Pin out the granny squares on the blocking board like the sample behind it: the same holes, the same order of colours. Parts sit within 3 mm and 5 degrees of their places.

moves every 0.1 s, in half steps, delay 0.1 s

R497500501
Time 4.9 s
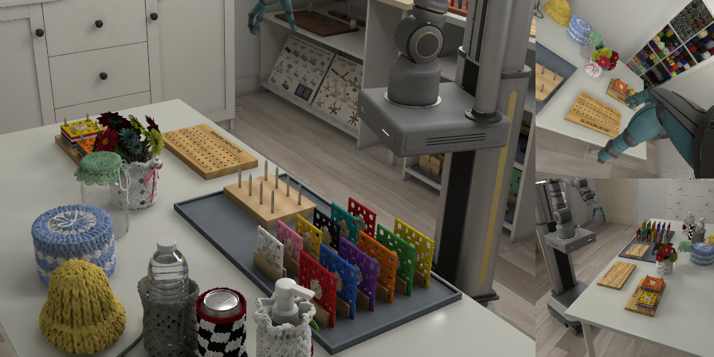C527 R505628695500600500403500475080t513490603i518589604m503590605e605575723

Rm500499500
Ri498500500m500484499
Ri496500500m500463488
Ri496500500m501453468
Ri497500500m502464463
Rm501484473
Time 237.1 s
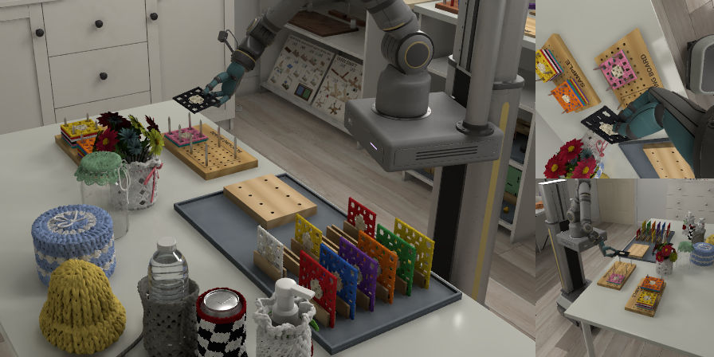C527 R462670696427513433506599512002t512529605i517543606m503545605e549586693

R460580581490528502500e427564516
R478576545
R490562518
R498536504
hold
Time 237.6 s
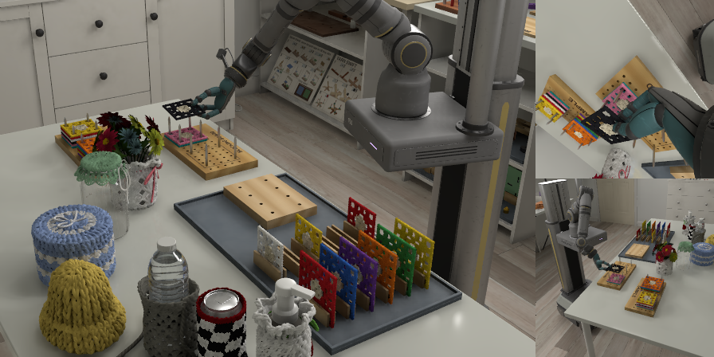C527 R455685710416508446507600504002t512529605i517543606m503545605e535598697

hold
hold
hold
Rt503510497m501498499
hold
hold
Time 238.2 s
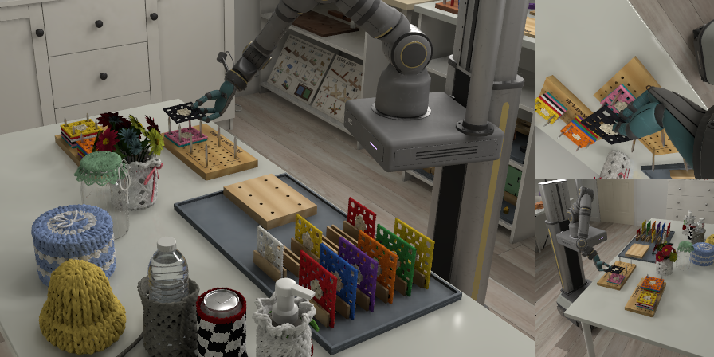C527 R455686710416508446507600504002t513529605i517543606m504545604e535599697

hold
hold
hold
hold
R502508501488500501500
R501516503480498502500
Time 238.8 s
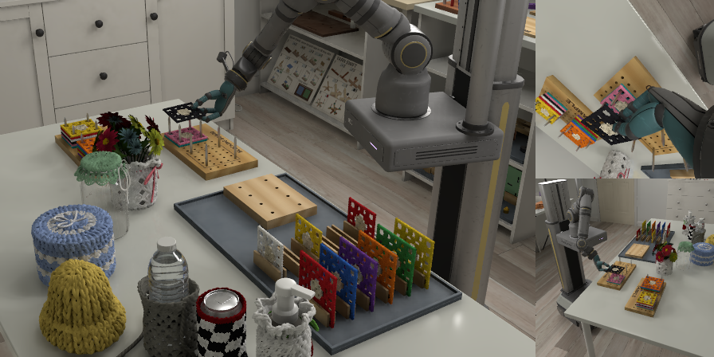C527 R455686710416508446507600505002t513529605i517543606m504545604e535599697

R501524503
R501524503492498499500
R500522500503500488500
R500520500511500479500
R496516498517500470500
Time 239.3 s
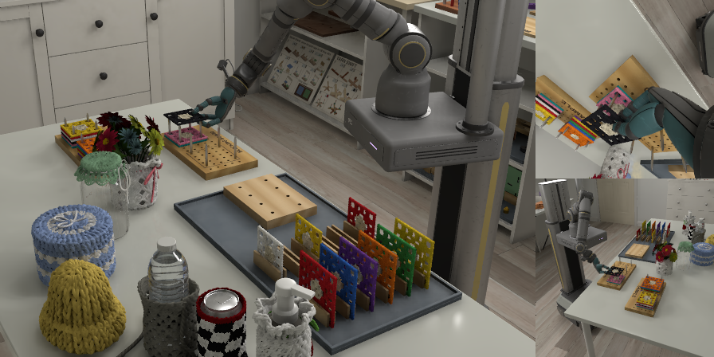C527 R456690710417504445508600496002t513529605i517543606m504545604e532602700

R496514498520500469500
R495510498518500473500
R496510498515500480500
R498506499510500487500
hold
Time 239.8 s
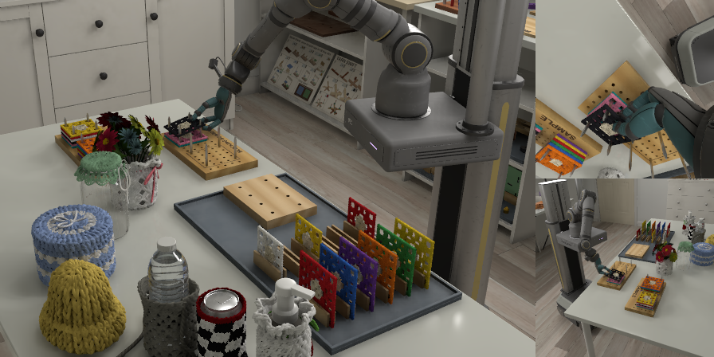C527 R455694710420527447527596508002t513530605i517544606m504545604e532602695

hold
hold
hold
Rt501505499i500498500m500499500
R498498499501500498500t500499500i500501500m500499500
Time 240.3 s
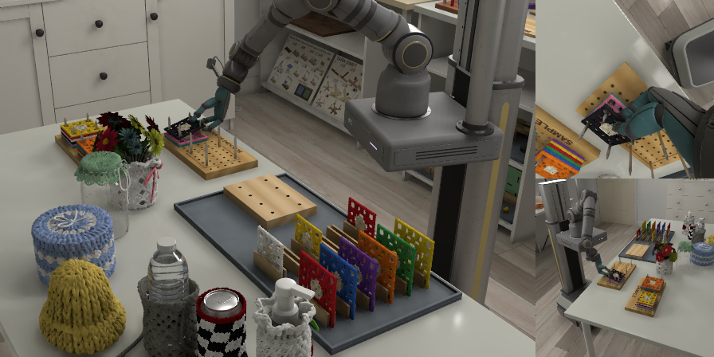C527 R455695710421531447530595511002t513530605i517544606m504545604e532603694

R498496499502500495500m500501500
R496492498507500488500t500498500i500501500m500502500
R496492498512500481500t500498500i500502501m500503500
R495492498516500474500t500497500i499503500m500504500
R496494498520500469500t500493500i499511500m500509500
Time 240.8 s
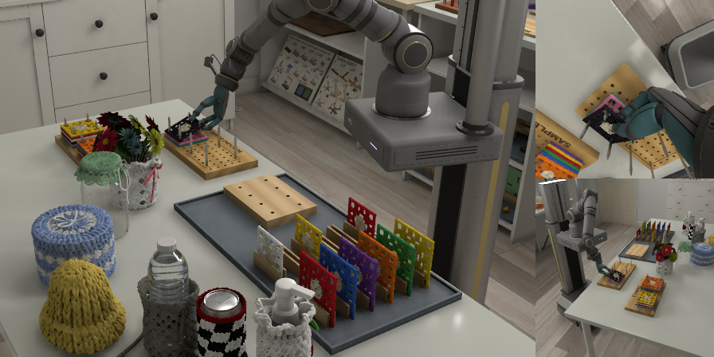C527 R455694709423537448535592514007t513527605i518546606m504547605e532603692

R499496502522500466500t500495500i500512500
R505496504524500465500t500498500i501507499m500505501
R509500508524500465500
R512502507533496464500
R513504506537492466500
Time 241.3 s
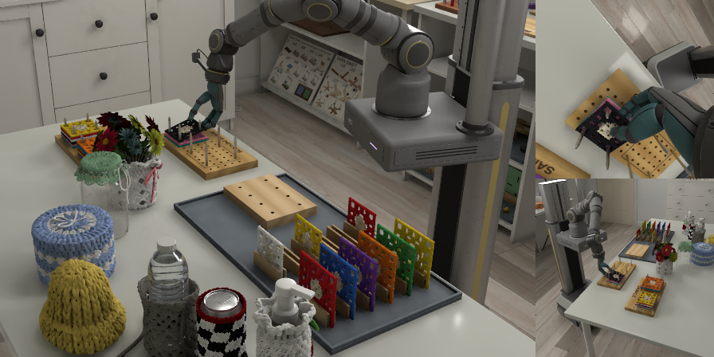C527 R455694710435562456556578528021t513522605i518556606m504556605e531607685

R508506501530492476500
R503508499
R495508498506498496500
R492504494
R493502495
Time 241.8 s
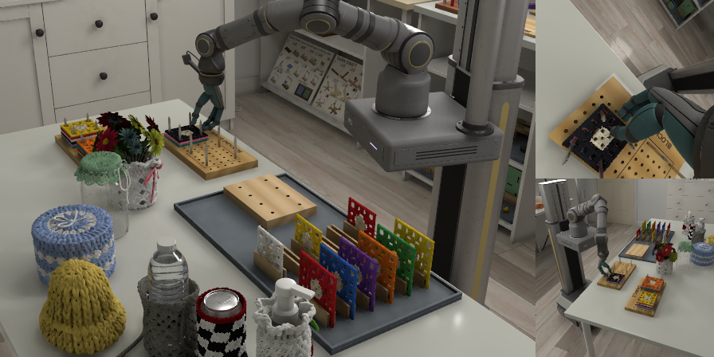C527 R457696711448579467566562543020t513523605i518556605m504556606e529613680

R498496499
R510478507
R524456510e519470491
R532422486502498501500
R537400446504492502500
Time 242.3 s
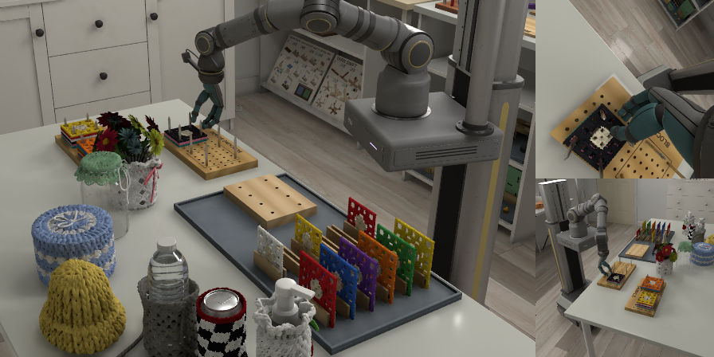C527 R458693711448579467566562543020t513523605i518556605m504556606e531611679

R539410395511474505500
R546436361519454506500
R545464347528432510500
R542478348534418513500
R538486353537410516500e594480439
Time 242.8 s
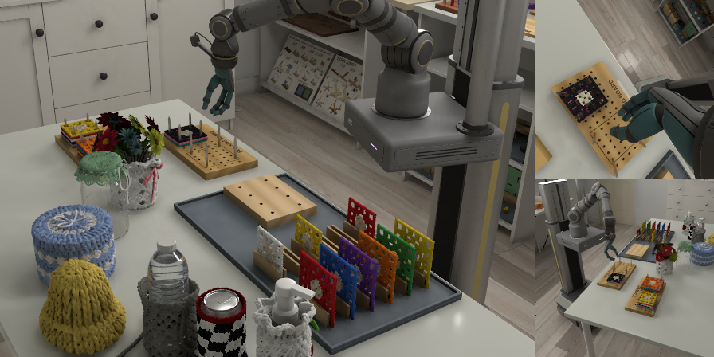C527 R467677690453580463551559562020t513523605i518556605m504556606e548598667

R534488358537406516500
R532490357538404517500
R529490358538404517500
R528490355538404517500
R526490354536404518500
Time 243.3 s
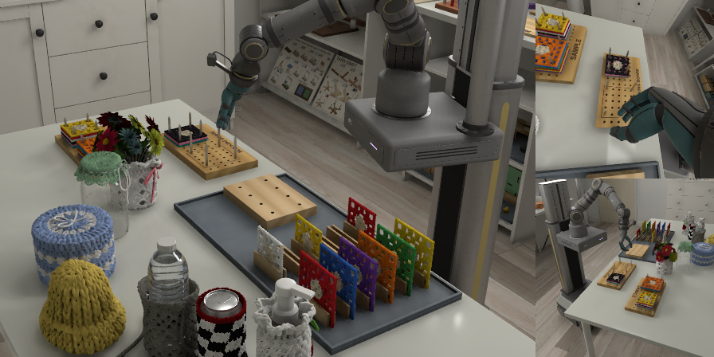C527 R475675659470587460489538592020t513523605i518556605m504556606e567595656

R526490354536404518500
R528490355536402518500
R529490353535402520500
R531492354535402520500
R532492357533402519500
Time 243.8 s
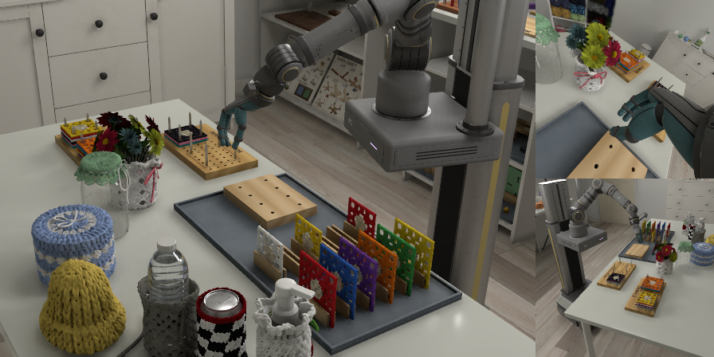C527 R482673625485595471421506561020t513523605i518556605m504556606e579597650

R534494358533402519500
R537494361531400520500
R539494360531400520500
R544492354528404521500
R550492345524410519500
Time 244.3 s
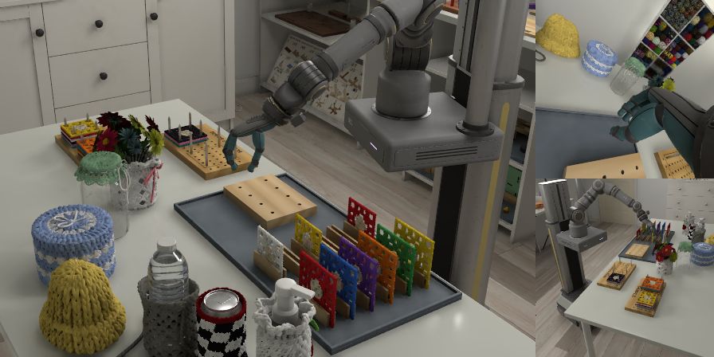C527 R489672597488598485401487498020t513523605i518556605m504556606e580598649

R553496338517428516500
R553504340509448510500
R545524358502470505500
R534542386
R520554430
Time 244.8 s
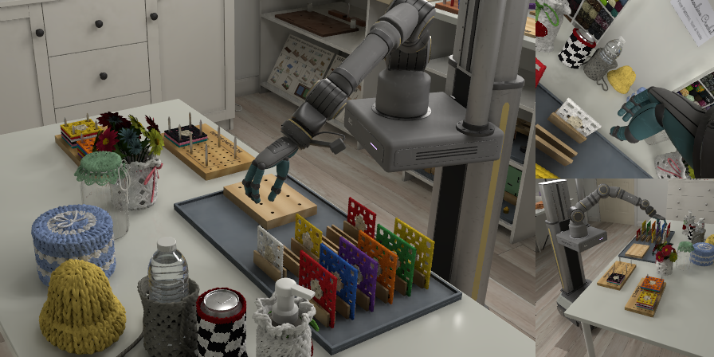C527 R500672564483598490417480449020t513523605i518556605m504556606e574607644

R507550468
R501534492
hold
hold
hold
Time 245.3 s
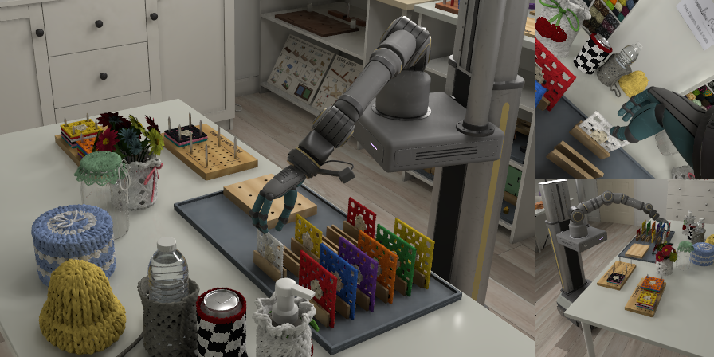C527 R503681554483598489417480447020t513523605i518556605m504556606e572618639

hold
hold
hold
R498498504
hold
R498498504
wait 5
R499522502499502502500t500507500i500495500m499494500
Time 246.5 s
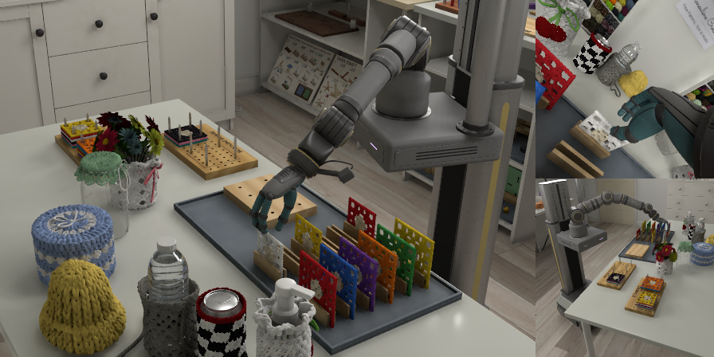C527 R503681555483598489417480448020t513523605i518556605m504556606e572618639

R500542500499504502500
R500546500t500507500i500495500m500494500
R499530502t500506500i500494500m500494500
Rt500506500i500495500m500494500
Rt499506500i500494500m500494500
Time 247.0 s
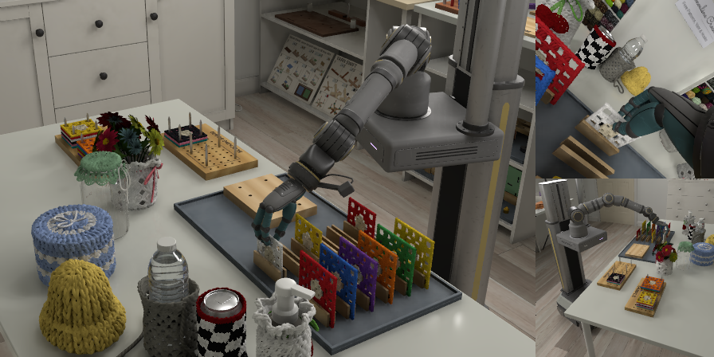C527 R503688555482598489417479449005t513531605i518549606m503548606e573622637

Rt499501499i500494500m500499499
Rt500506498i500497499m500497498
Rt501511496i499496497m501496497
R497498501i499496497
R497476501t501510497m500496499
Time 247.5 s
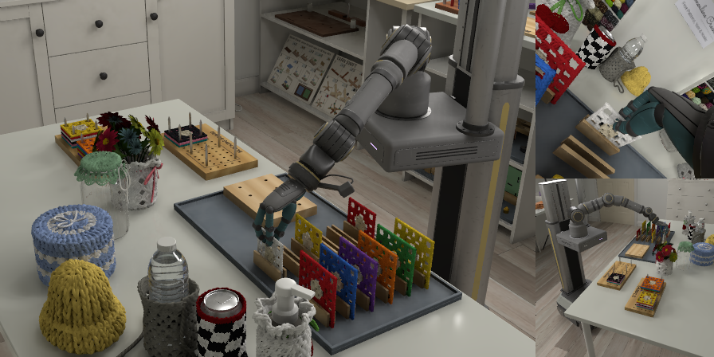C527 R503688555482598489417479449002t513532605i518546606m504547606e573622637

R497444501
R496398509503500499500
R490366522503498497500
R477360558508498492500
R463376595507500488500
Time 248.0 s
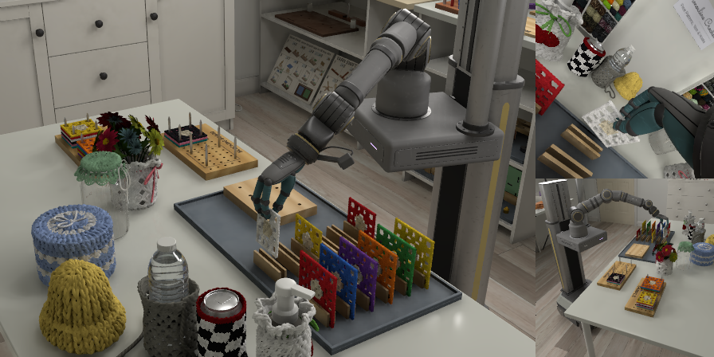C527 R502671556483598490417480448002t514532605i517547606m503546606e572615640

R451418633501510477500
R445458655490524467500
R447490662477540457500
R452504660467552451500
R456510655460562446500
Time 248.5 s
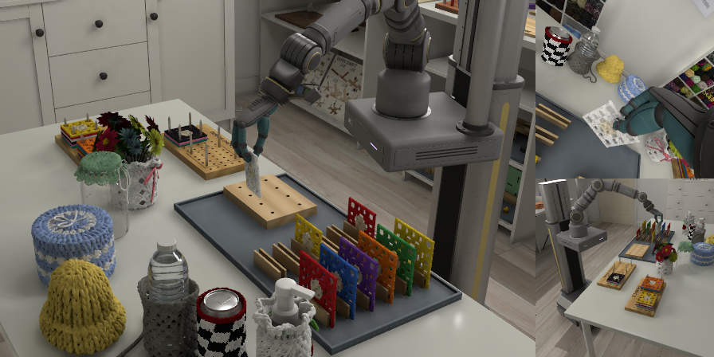C527 R492658585502599485408496462002t514532605i517547605m503546606e568593657

R461512653457566444500
R465512655455570443500
R469514657455572443500
R471514656455574443500
R472516654455576443500t499508497i500494498
